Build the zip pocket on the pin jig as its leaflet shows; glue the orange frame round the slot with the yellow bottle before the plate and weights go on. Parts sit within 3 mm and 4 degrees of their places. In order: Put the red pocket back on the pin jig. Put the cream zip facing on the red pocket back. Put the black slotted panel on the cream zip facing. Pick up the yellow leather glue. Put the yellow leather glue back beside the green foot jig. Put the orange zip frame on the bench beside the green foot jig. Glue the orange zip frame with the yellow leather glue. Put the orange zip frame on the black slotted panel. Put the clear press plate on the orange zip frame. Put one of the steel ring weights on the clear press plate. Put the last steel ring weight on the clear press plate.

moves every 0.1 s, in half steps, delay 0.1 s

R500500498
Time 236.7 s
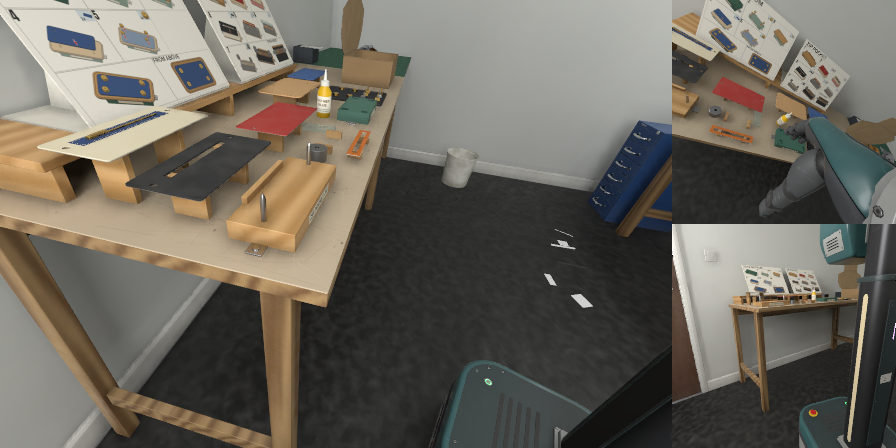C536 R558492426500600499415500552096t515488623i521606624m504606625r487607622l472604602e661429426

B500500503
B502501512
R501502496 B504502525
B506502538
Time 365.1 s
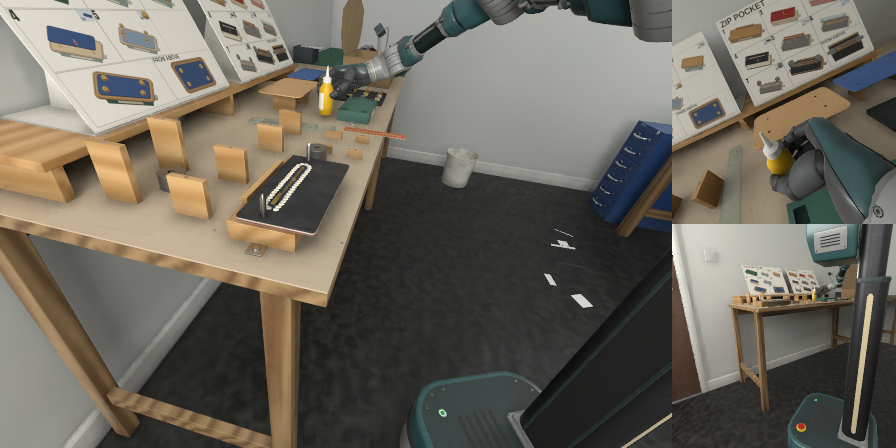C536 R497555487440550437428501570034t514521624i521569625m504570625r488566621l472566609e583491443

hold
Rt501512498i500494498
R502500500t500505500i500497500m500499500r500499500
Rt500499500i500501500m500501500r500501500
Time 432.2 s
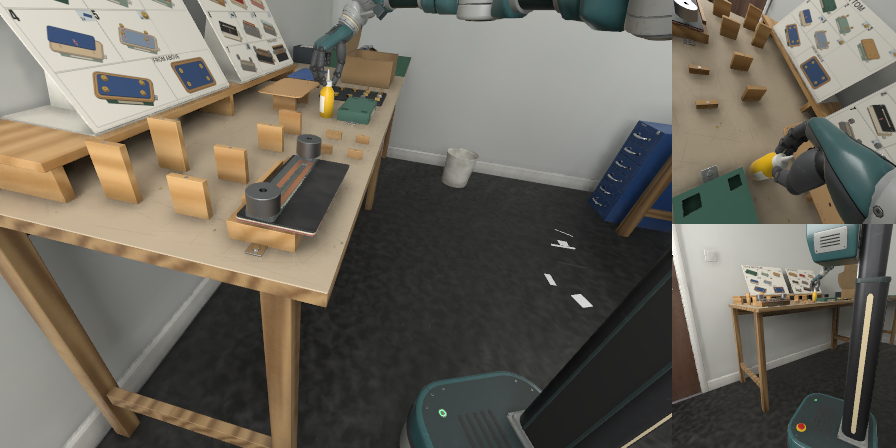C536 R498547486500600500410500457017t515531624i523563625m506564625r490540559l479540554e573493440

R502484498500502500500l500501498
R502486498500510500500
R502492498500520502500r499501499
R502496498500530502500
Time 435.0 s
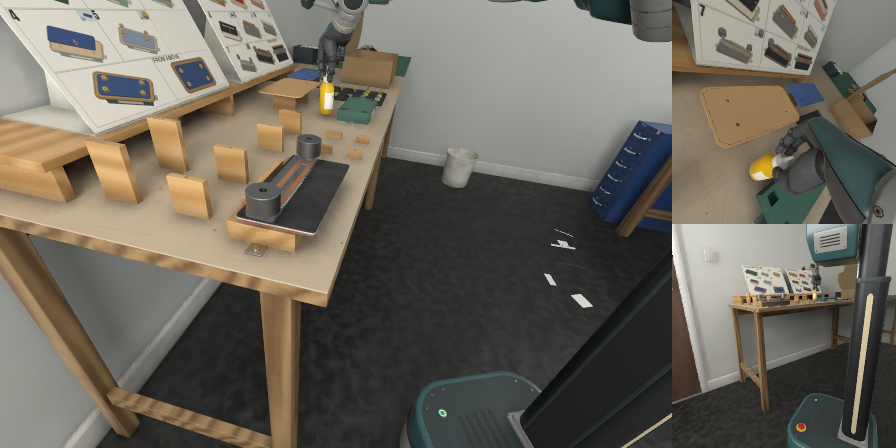C536 R497544486500600500469500595017t515531624i523562625m506563625r490543556l478542551e585484443

R500500498502540500500
R500500498500540500500
R500498498500538500500
R500498498500538500500
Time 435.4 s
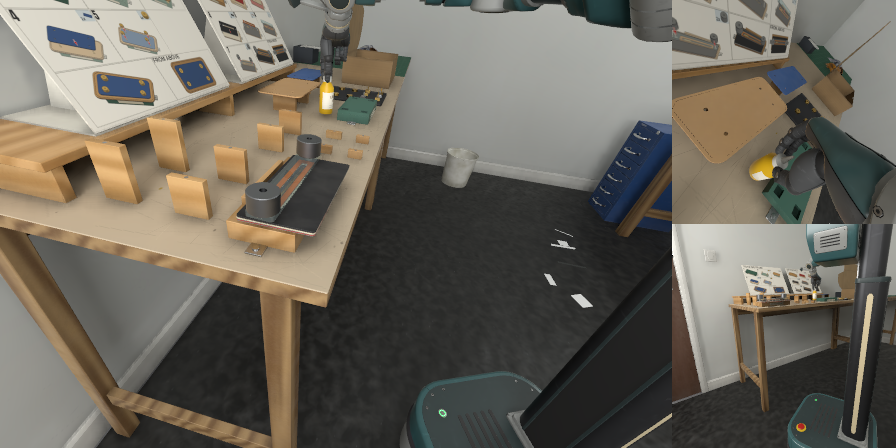C536 R497544486500600500498500600017t515531624i523562625m506563625r490543556l478542551e579489442

R502500498502540500500
R502500498502540500500
R499498496502538500500
R499498496500538500500
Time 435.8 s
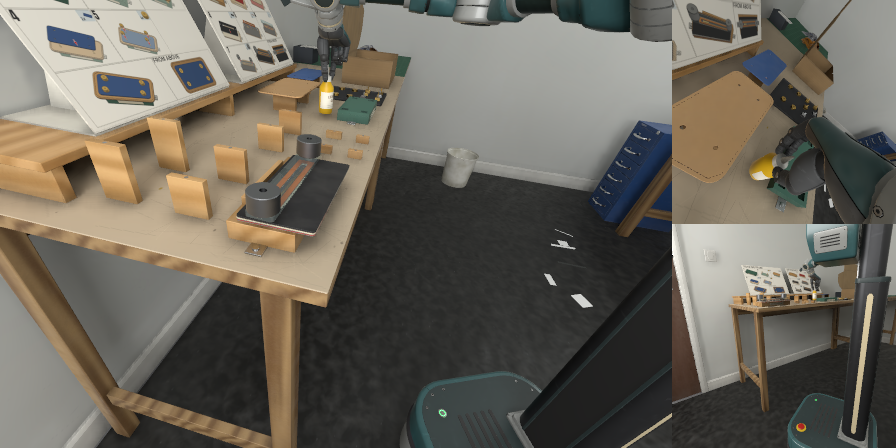C536 R497544486500600500526500597017t515531624i523562625m506563625r490543556l478542551e571495439

R502500498500540500500
R502500498500540500500
R500498498502540500500
R500498498502540500500e446502469
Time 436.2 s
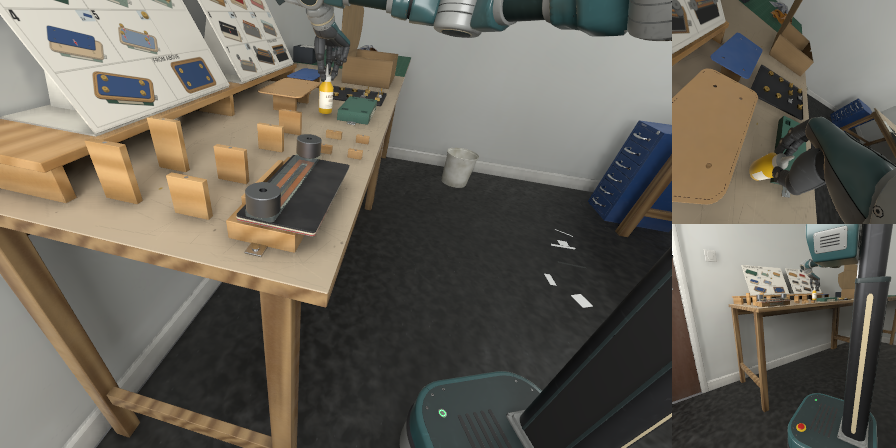C536 R496544486500600500552500585017t515531624i523562625m506564625r490543556l478542551e562500435

R502498498502538502500
R502496498502538502500
R502498498500536500500
R502498498500528500500
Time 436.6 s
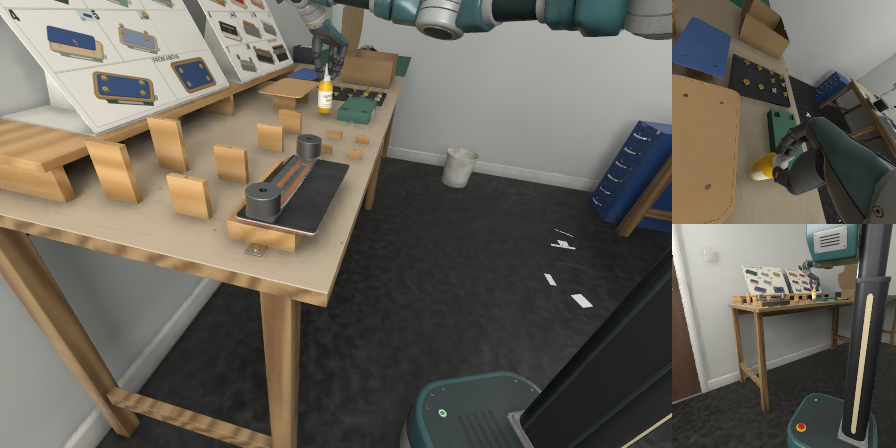C536 R496544486500600500574500567017t515531624i523562625m506564625r490543556l478542551e551500429

R503498497502520500500
R506498499502510500500
hold
hold
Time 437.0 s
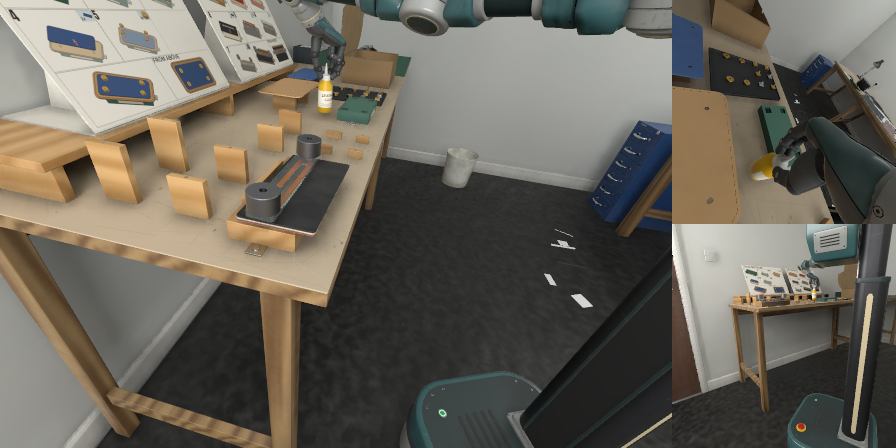C536 R496544486500600500583500555017t515531624i523562625m506564625r490543556l478542551e543498423

hold
hold
hold
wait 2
R505498497
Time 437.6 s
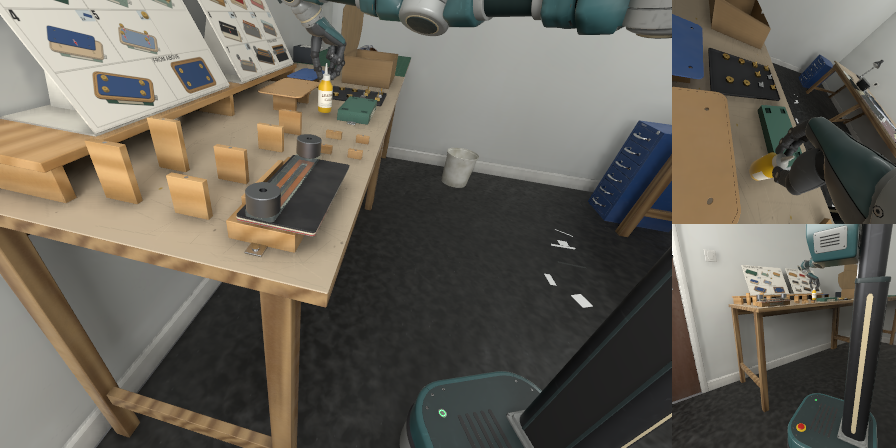C536 R496544486500600500583500555017t515531624i523562625m506564625r490543556l478542551e543498423

hold
hold
hold
hold
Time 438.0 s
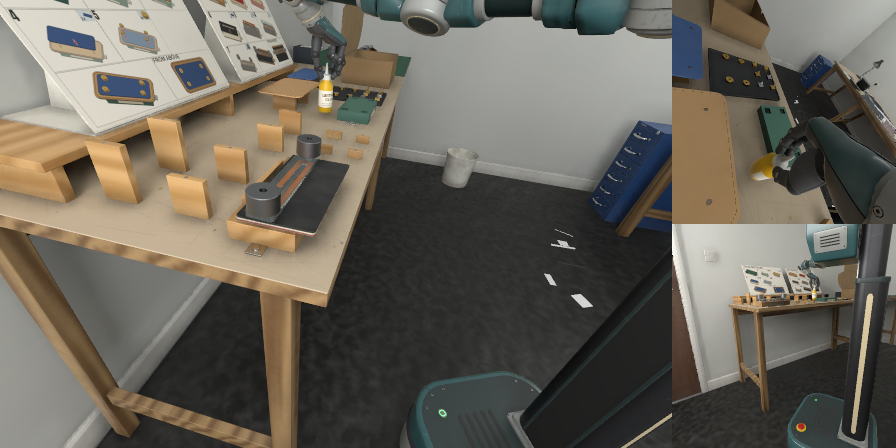C536 R496544486500600500583500555017t515531624i523562625m506564625r490543556l478542551e544498424

R503504497
R503506497
R503506497
R503506497
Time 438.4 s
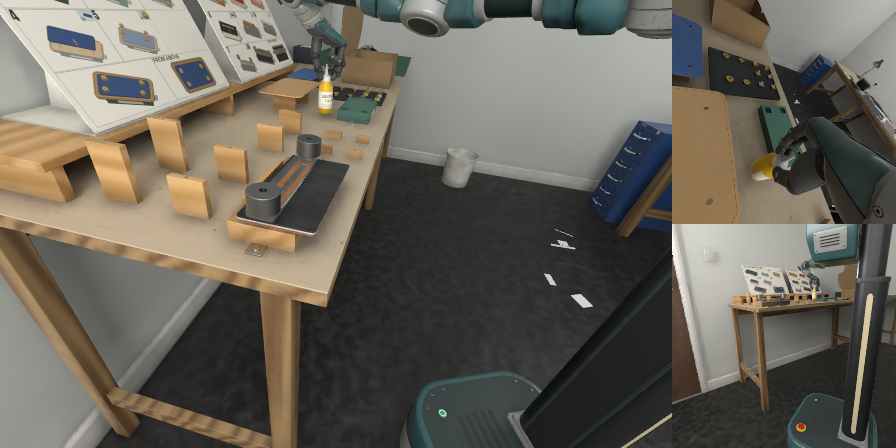C536 R496545486500600500583500555017t515531624i523562625m506564625r490543556l478542551e544499424

R503506497
hold
R502502498
R503502497
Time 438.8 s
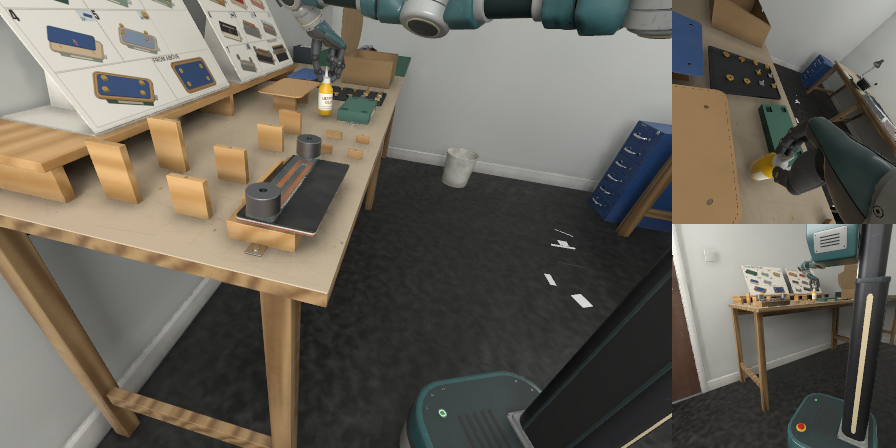C536 R496546486500600500583500555017t515531624i523562625m506564625r490543556l478542551e544499423

R503502497
R504502499
R503502497
R503502497
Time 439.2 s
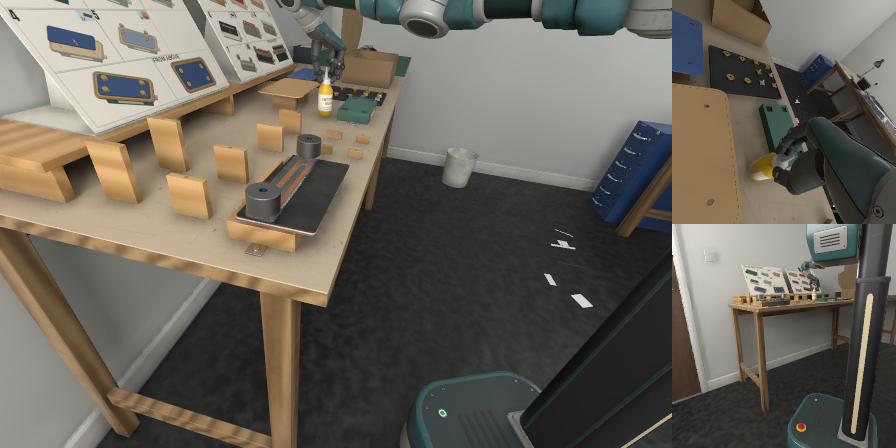C536 R496546486500600500583500555017t515531624i523562625m506564625r490543556l478542551e543499423

R506504499
hold
R503502497
R503502497
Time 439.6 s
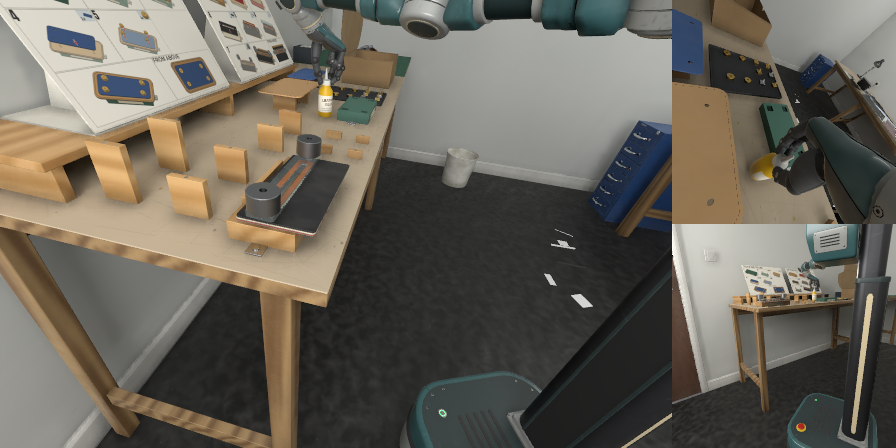C536 R496547486500600500583500555017t515531624i523562625m506564625r490543556l478542551e544500423

hold
R503502497
R503502497
R503504497
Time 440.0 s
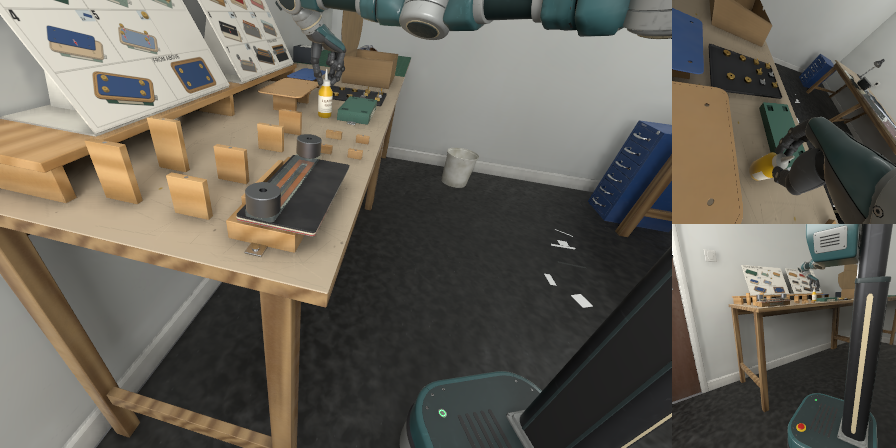C536 R496548486500600500583500555017t515531624i523562625m506564625r490543556l478542551e543500423

hold
R503498497
hold
hold
R503500497
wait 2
Rt501509498i499495499m500495498
Rt500503499i500498499m500498499
Rt500499500i500501500m500501500
